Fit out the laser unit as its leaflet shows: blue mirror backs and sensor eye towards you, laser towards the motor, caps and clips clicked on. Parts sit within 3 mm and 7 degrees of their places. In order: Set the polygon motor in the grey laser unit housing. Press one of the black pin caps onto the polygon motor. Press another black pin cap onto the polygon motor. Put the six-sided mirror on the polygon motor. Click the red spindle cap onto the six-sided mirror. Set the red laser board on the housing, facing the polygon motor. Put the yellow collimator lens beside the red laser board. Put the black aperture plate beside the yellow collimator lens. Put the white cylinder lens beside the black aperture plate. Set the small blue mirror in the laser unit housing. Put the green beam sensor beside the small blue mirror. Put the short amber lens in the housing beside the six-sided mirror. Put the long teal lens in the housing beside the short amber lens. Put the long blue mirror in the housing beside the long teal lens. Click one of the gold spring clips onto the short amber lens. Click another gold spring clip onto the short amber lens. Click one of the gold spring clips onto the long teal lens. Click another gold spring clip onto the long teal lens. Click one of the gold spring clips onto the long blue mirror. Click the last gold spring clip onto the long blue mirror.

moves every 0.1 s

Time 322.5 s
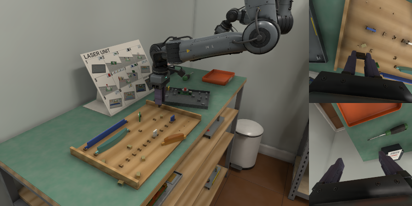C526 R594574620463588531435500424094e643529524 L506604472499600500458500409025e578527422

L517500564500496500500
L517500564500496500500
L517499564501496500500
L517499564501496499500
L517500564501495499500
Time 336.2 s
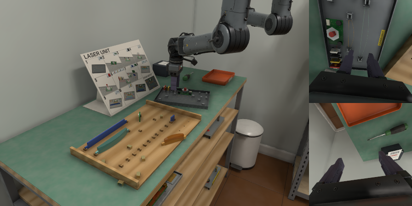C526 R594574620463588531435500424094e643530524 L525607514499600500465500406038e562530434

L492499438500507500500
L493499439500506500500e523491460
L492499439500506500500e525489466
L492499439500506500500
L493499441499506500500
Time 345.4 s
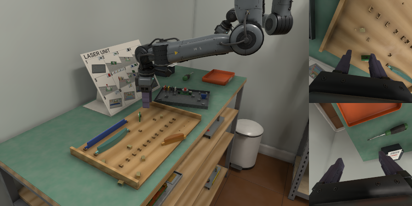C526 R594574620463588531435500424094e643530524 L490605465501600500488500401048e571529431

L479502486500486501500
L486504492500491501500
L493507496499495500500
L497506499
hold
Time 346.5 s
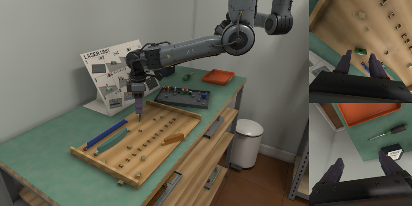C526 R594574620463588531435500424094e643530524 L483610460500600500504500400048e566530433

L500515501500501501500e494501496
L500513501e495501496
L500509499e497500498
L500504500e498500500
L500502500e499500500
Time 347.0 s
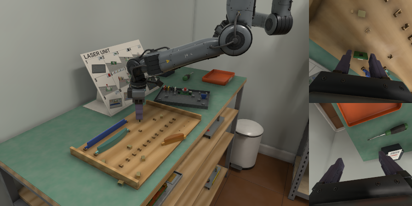C526 R594574620463588531435500424094e643530524 L483616460500600500503500400048e564530432

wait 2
L500500500500500500460
L500500500500500500460
L500500500500500500460
hold
L500500500500500500460
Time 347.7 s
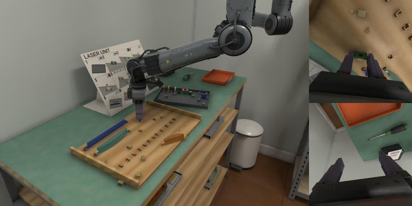C526 R594574620463588531435500424094e643530524 L483616460499600500503500400037e564530432

L500500500500500500490
L500500500500500500490
L500500500500500500490
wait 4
L500489500
L501479501
L505474504500503500500
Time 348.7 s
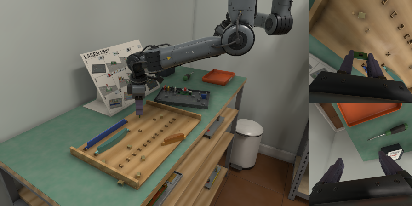C526 R594574620463588531435500424094e643530524 L484611461499600500503500400037e565530432

L510474508500506500500
L520483516500513499500
L529492524500519499500
L537498530500524500500
L541500534500528500500
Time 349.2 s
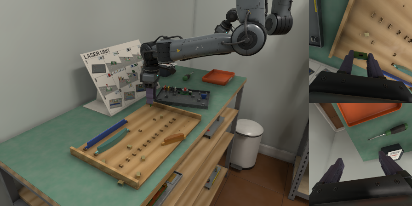C526 R594574620463588531435500424094e643530524 L498603473499600500470499405037e573529427

L544500536500529500500
L544500538501529499500
L544500537501529499500
L544500537500529500500
L544500537500529500500
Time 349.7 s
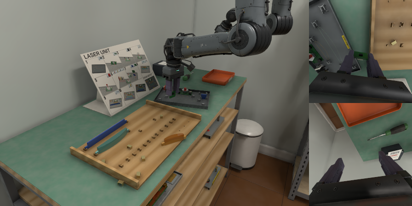C526 R594574620463588531435500424094e643530524 L523603493499600499424499435037e569528418

L543500537500529499500
L544500538500529499500
L544500537500529499500
L544500537500529499500
L544500537501529499500
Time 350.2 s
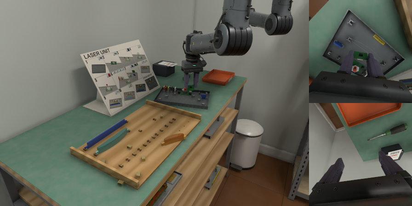C526 R594574620463588531435500424094e643530524 L545603511500600499402499480037e559529425

L542500536501528500500
L539501533500526500500
L532505527500521499500
L524510520500515499500
L514516511500509500500
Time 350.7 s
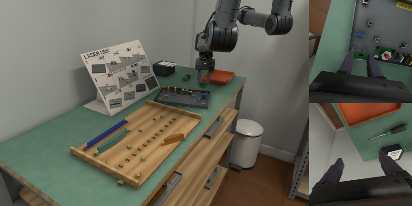C526 R595574620463588531435500424094e643530524 L565607528500600500403500525037e555530441

L505518505500504500500
L501515501
L501510500
hold
hold
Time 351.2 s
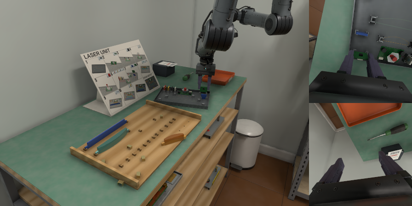C526 R595574620463588531435500424094e643530524 L565612529500600500404500527037e553530445

L499500500
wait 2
L500501500
L500502500
L500504500
L500506500
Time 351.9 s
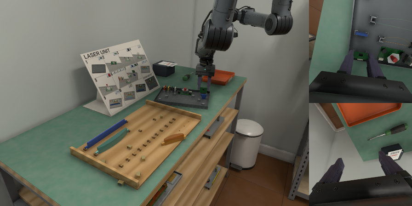C526 R594574620463588531435500424094e643530524 L565614529500600500404500527037e553529445

L500506500
L500506500
L500506500e496499505
L500505500
hold
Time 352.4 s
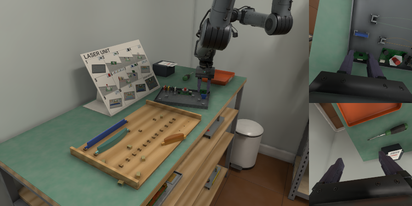C526 R594574620463588531435500424094e643530524 L565617529500600500404500527037e551529447

hold
L500501499500501500510
L500501499500501500506
hold
hold
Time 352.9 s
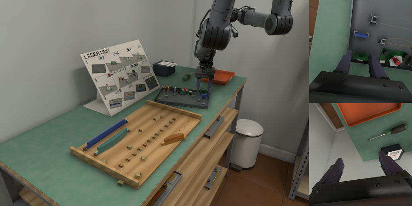C526 R594574620463588531435500424094e643530524 L565617529500600500404500528047e551529447

hold
hold
L500498500
L500489501500499500500
L500480499500499500484
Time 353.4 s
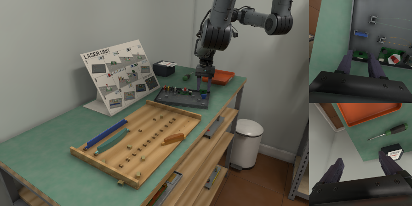C526 R594574620463588531435500424094e643530524 L565614529500600500404500527036e552529446

L497479493500501500500
L492484485500503500500
L486491471500506500500
L481497458499509500500
L476500447499512500500
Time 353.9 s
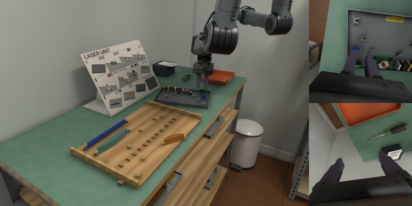C526 R594574620463588531435500424094e643530524 L558607514500600500407500537027e552530432

L474500442500513500500
L473500440500513500500
L473499440500513500500
L472499441500513500500
L472500441500513500500
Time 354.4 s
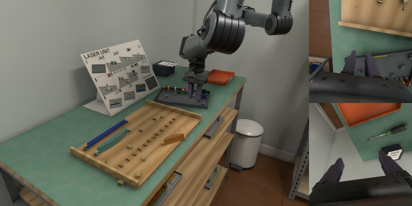C526 R594574620463588531435500424094e643530524 L544607481500600500420499559027e545521403

L473500441499513500500
L473499441499513500500
L473499441500513499500
L473499440500513499500
L473499440500513500500
